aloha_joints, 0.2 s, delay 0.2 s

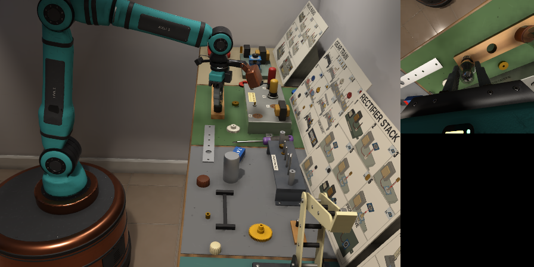R joints 22 4 101 0 75 16, 643 -231 908, 0 0 -100, 61 79 0, 35. Camera 68 -1564 1626, 30 80 -51, 94 -35 1
[0.377, 0.062, 1.767, -0.005, 1.309, 0.277, 0.32]

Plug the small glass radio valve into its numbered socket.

[0.379, 0.081, 1.649, -0.002, 1.411, 0.225, 0.24]
